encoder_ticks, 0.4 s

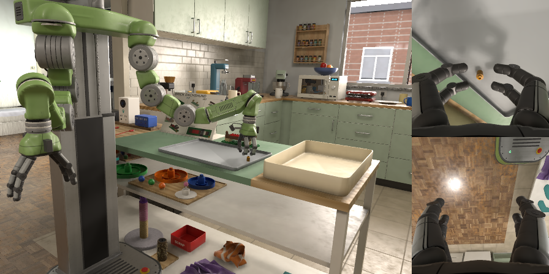R joints 36 -37 84 70 108 162 -18, 353 -394 96, 0 0 -100, 0 100 0, 126, tips 18 -74 147, 18 74 147, -18 74 147, -18 -74 147. L joints 33 15 33 64 117 152 41, 480 457 37, -4 -4 -100, -73 68 0, 41, tips 18 29 131, 18 -28 131, -18 -28 131, -18 28 131. Torso joints 675. Base. Camera 1162 -743 407, -59 78 -21, 79 61 3
2458,1631,3006,2844,3273,3890,1840,126,18,-74,147,18,74,147,-18,74,147,-18,-74,147,2427,2214,2421,2776,3385,3774,2509,41,18,29,131,18,-28,131,-18,-28,131,-18,28,131,675,0,0,2048

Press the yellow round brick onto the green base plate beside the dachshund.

2458,1632,3006,2844,3273,3890,1840,126,18,-74,147,18,74,147,-18,74,147,-18,-74,147,2426,2209,2408,2789,3397,3760,2523,41,18,29,131,18,-28,131,-18,-28,131,-18,28,131,675,0,0,2048
